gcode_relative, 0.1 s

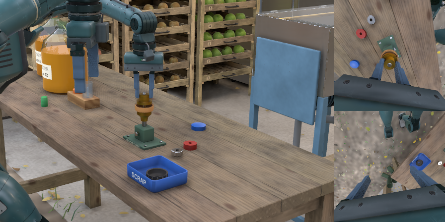R 353 -184 327, 0 0 -100, 0 100 0, 110. L 407 305 152, 1 0 -100, -100 -6 -1, 29. Base. Camera 606 -1254 622, -8 95 -32, 100 9 1

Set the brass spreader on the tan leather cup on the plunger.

T2 G91 G1 X0.2 Y-0.2 Z-3.5 A0.0 B0.0 C0.0 S0.0
